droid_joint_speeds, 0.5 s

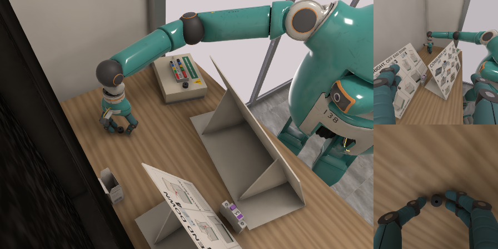R joints 40 72 -22 64 75 -87 64, 459 -593 19, 2 0 -100, 33 -95 0, 35, tips 0 -27 145, 12 25 147, -12 25 147. L joints 69 49 -4 93 -60 92 -123, 452 117 413, -9 -91 -40, -100 10 0, 126, tips 0 75 145, 12 -74 147, -12 -74 147. Torso joints 469. Base. Camera 818 -150 739, -55 -30 -78, -55 83 7

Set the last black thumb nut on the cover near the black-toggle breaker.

[0.00, 0.00, 0.00, 0.00, 0.00, 0.00, 0.00, 0.86, 0.000, 0.015, 0.000, 0.000, -0.015, 0.000, 0.000, -0.015, 0.000, 0.00, 0.00, 0.00, 0.00, 0.00, 0.00, 0.00, 0.00, 0.000, 0.000, 0.000, 0.000, 0.000, 0.000, 0.000, 0.000, 0.000, 0.000, 0.000, 0.000, 0.000]
